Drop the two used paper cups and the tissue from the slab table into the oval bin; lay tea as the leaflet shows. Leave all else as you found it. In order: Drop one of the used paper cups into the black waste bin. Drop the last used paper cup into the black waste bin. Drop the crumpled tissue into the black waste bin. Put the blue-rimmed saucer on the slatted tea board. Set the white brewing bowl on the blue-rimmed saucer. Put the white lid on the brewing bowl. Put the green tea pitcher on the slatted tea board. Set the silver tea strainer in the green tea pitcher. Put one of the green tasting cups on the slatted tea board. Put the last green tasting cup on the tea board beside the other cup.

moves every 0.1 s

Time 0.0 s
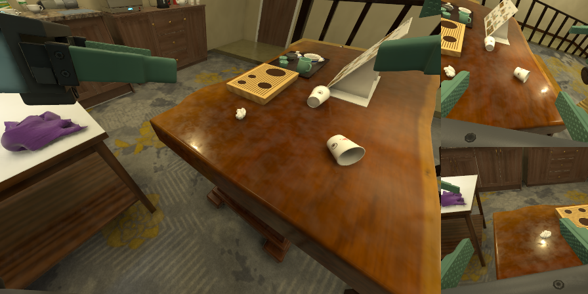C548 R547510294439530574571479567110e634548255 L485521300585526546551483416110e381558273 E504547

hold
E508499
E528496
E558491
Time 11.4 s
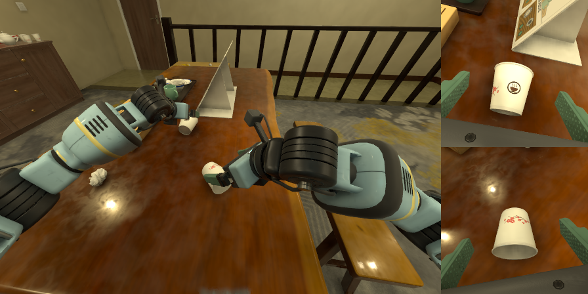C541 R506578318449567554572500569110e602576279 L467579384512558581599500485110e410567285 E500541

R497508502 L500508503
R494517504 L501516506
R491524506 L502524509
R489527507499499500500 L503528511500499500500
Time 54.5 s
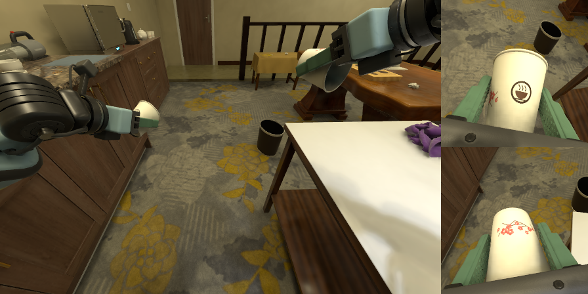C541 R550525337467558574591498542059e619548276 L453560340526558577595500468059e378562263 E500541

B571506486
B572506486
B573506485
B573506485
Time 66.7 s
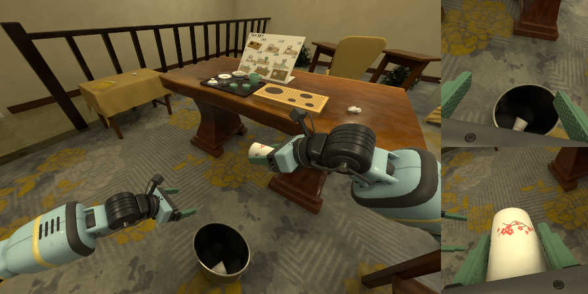C541 R531586333445561557573502568059e620582263 L470633325557565551569495428105e379586250 E500541

R484550494499495501500e495520489 L470458505501494500500
R484550493499495500500 L470458504501493500500
R484550493499495500500 L469457504501492501500
R484551493499495500500 L469457504501491501500
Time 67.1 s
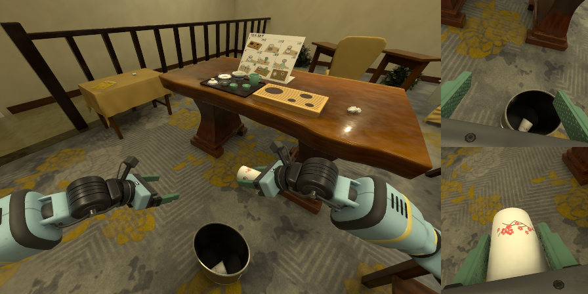C541 R523609330440562551567504574059e617592259 L457615327551564557577497436105e371576245 E500541

R485551493499496500500 L469457504501491501500e485473490
R485550493500497500500 L469458503501490501500e486473489
R485550492500497500500 L469457502501490501500
R485550491499497499500 L469457501501489501500
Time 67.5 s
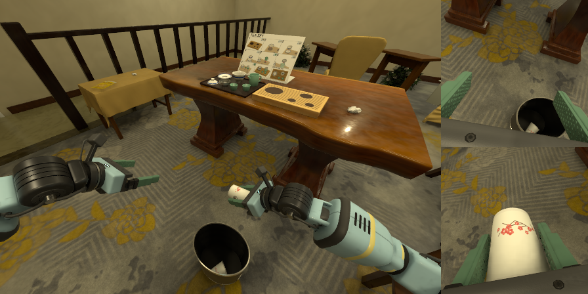C541 R517631327438562547563504578059e611600254 L443595328540564565585499448105e365564240 E500541

R485550490499497499500e485515495 L469457502501488501500
R485550491499498499500e484515495 L469457502502488501500
R485550491499499498500e481516495 L468457501502488501500
R485550491499499498500 L468458500502488501500
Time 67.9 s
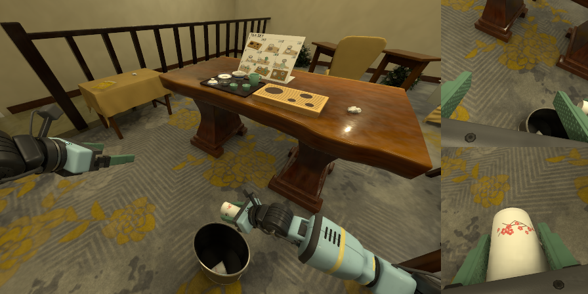C541 R510653323437564544560504580059e604607252 L429577329527563573593502464105e361556235 E500541

R486550492499499498500 L469458500503488501500
R486550491499500497500 L475466500503490501500
R486547491499500496500 L482475499502493501500
R489539491499500497500 L490487499501496500500
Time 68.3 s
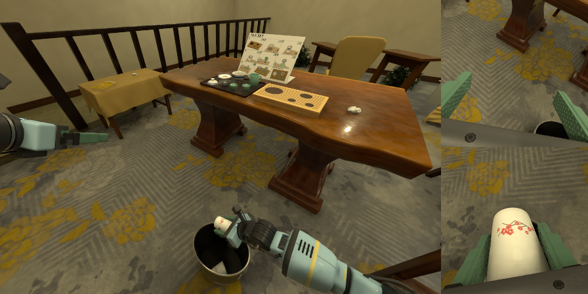C541 R503676319440568542560503580059e593614249 L418561329515561578598504479105e360551232 E500541

R492529493500500498500
R496516495 L500500501
R499504499
L500500500
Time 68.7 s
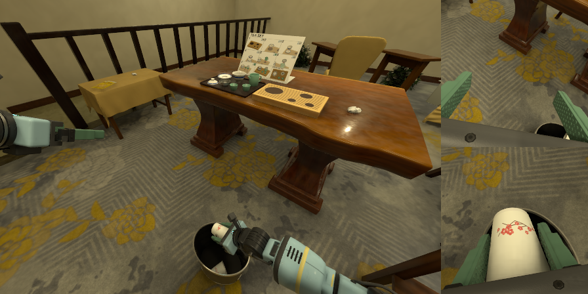C541 R501683317441569542560502580059e588617248 L417560329514560579598504480105e360551231 E500541

hold
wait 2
R500500500500500500540
R500500500500500500540
R500500500500500500540
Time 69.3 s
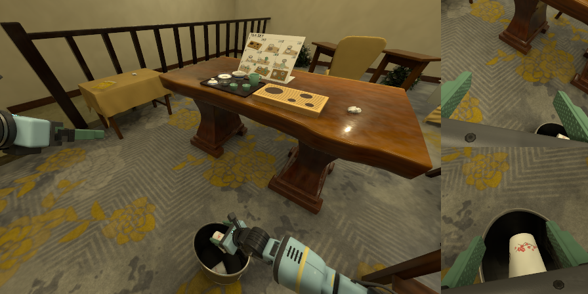C541 R501683317441569542560502580086e588617248 L417560329514560579598504480105e360550231 E500541

R500500500500500500527
hold
hold
hold
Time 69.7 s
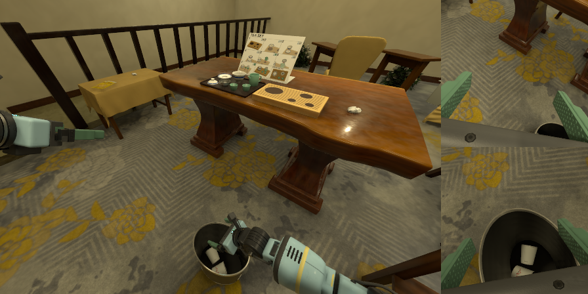C541 R501683317441569542560502580105e588617248 L417560329514560579598504480105e360550231 E500541

hold
hold
hold
hold
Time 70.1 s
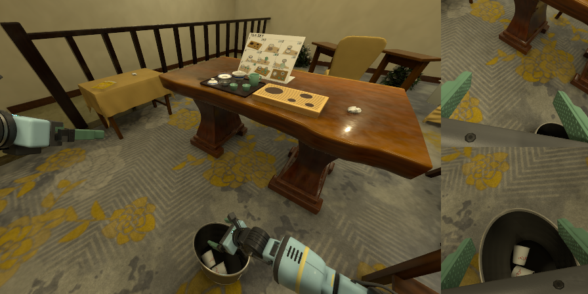C541 R501683317441569542560502580105e588617248 L417560329514560579598504480105e360550231 E500541

hold
hold
hold
hold
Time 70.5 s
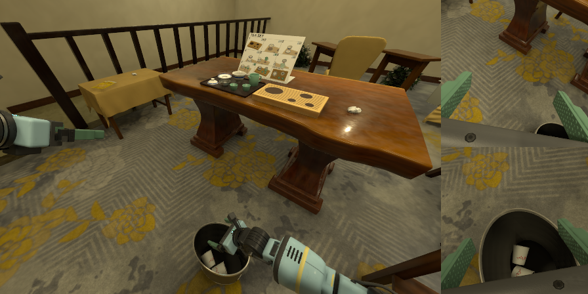C541 R501683317441569542560502580105e588617248 L417560329514560579598504480105e360550231 E500541

hold
hold
hold
hold
